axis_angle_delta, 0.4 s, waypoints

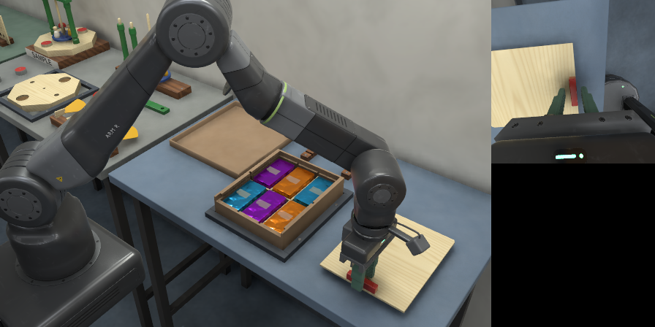R 368 -513 39, 0 0 -100, -100 3 0, 30. Base. Camera -235 -764 768, 61 53 -59, 63 -77 -4

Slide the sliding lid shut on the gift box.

position: 0.0 0.0 -0.7; rotation: -0.20 -0.98 0.01 0.3
base: 0.0 0.0 0.0
